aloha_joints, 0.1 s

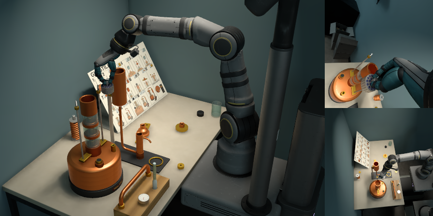R joints 34 10 36 87 18 56 -43, 519 59 1166, -1 -1 -100, 80 60 -1, 5, tips 12 27 105, 18 46 106, 3 44 106. Torso joints 575. Base. Camera -235 1093 1841, 39 -75 -53, -89 -46 0
[0.592, 0.181, 0.632, 1.513, 0.312, 0.981, -0.748, 0.06, 0.012, 0.027, 0.105, 0.018, 0.046, 0.106, 0.003, 0.044, 0.106, 0.575, 0.000, 0.000, 0.000]

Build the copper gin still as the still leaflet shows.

[0.413, 0.348, 0.622, 1.303, 0.116, 0.986, -0.543, 0.00, 0.012, 0.035, 0.102, 0.017, 0.040, 0.104, 0.004, 0.040, 0.104, 0.575, 0.000, 0.000, 0.000]
